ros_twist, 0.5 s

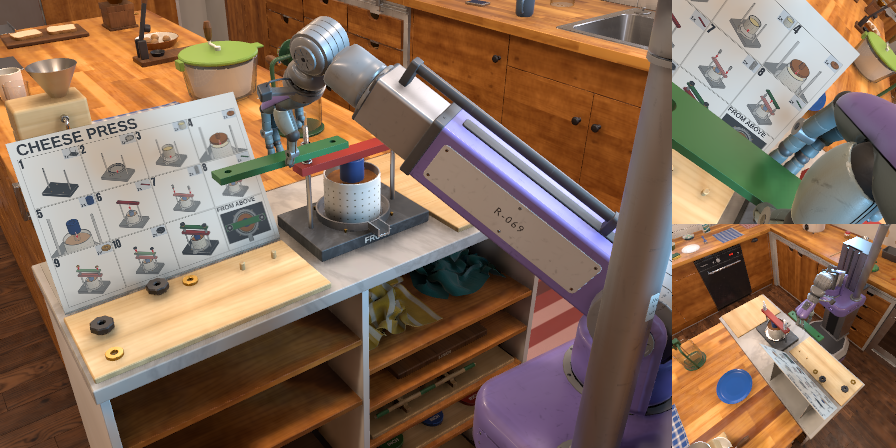R 563 276 236, 0 0 -100, 100 7 0, 31, tips 15 22 122, 24 68 123, 7 68 123, -8 28 64, -17 31 56. Camera -383 698 698, 76 -42 -50, -50 -87 -3

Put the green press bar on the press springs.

twist: {linear: {x: 0.087, y: -0.195, z: 0.088}, angular: {x: 0.00, y: 0.00, z: 0.00}}
gripper: {position: 0.016}
thumb: {thumb_x: 0.000, thumb_y: 0.000, thumb_z: 0.000}
index: {index_x: 0.000, index_y: 0.000, index_z: 0.000}
middle: {middle_x: 0.000, middle_y: 0.000, middle_z: 0.000}
ring: {ring_x: 0.000, ring_y: 0.000, ring_z: 0.000}
little: {little_x: 0.000, little_y: 0.000, little_z: 0.000}
